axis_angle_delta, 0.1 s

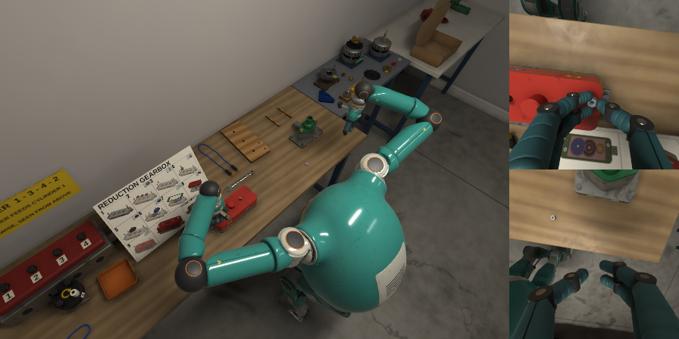R 302 -400 204, 0 1 -100, 23 -97 -1, 16, tips 0 -17 145, 12 16 147, -12 16 146. L 403 299 86, 0 -3 -100, -7 100 -3, 3, tips 0 11 145, 12 -10 146, -12 -8 147. Base. Camera -86 577 1195, 42 -41 -81, -68 -73 2

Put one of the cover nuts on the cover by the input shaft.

right position: 0.1 0.0 0.0; thumb: 0.0 0.0 0.0; index: 0.0 0.0 0.0; middle: 0.0 0.0 0.0
left position: 0.2 -0.1 0.0; rotation: 0.06 -0.01 -1.00 29.1; gripper: 0.0; thumb: 0.0 -0.8 -0.4; index: 0.0 0.6 -0.3; middle: 0.0 0.5 -0.3
base: 0.0 0.0 0.0
